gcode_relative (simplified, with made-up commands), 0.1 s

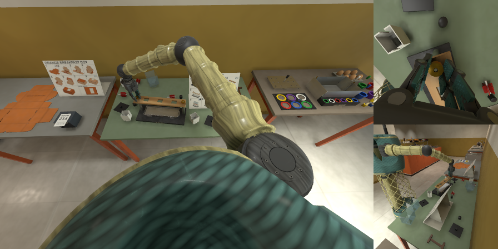R 935 -115 912, 0 1 -100, 23 -97 -1, 27. Base. Head -34 57. Camera 108 -42 1634, 45 -30 -84, -56 -83 0

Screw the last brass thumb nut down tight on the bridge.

G91 G1 X-0.1 Y0.0 Z-0.5 A0.1 B0.1 C0.6 S22.0
